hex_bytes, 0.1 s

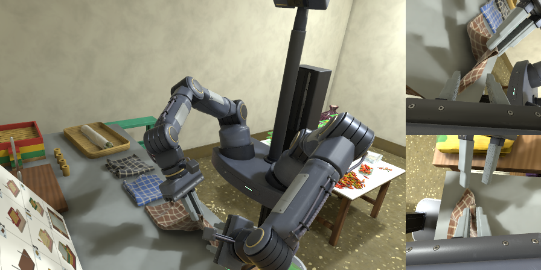R 20 491 618, 46 87 -19, -64 18 -74, 10. L 70 520 566, -36 57 74, 30 -68 66, 45. Base. Camera 1390, 3 39 92, 100 -7 0

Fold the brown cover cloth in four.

800800800800800800F0A8267E781A79E77C86F97C800800800
